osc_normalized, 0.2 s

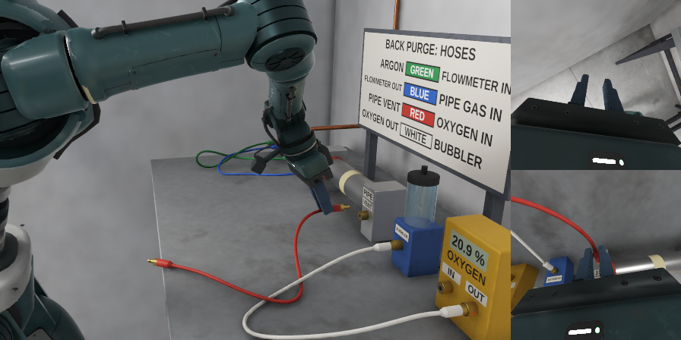R 563 -47 931, 40 -5 -91, 12 99 -1, 12. L 5 714 1006, 32 27 -91, 65 -76 0, 28. Base. Camera 106 -811 1288, 36 88 -31, 93 -38 0

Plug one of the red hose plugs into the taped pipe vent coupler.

[0.072, -0.012, -0.089, -0.001, -0.010, -0.051, 1.00, 0.000, 0.000, 0.000, 0.000, 0.000, 0.000, 0.50, 0.000, 0.000, 0.000]
